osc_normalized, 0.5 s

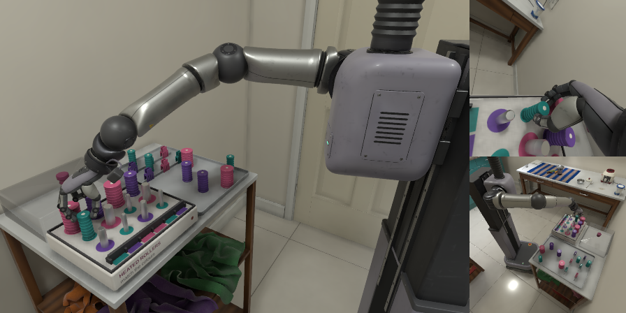R 620 106 114, -1 4 -100, 92 38 0, 24, tips 13 21 104, 20 57 105, 5 58 104, -8 35 47. Base. Camera 201 563 521, 17 -88 -45, -98 -19 1

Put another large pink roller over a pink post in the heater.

[-0.055, -0.333, 0.219, -0.010, -0.006, -0.076, -0.10, -0.001, -0.063, 0.000, 0.001, 0.065, 0.000, 0.000, 0.063, 0.000, 0.000, -0.008, 0.038, 0.000, 0.000, 0.000]
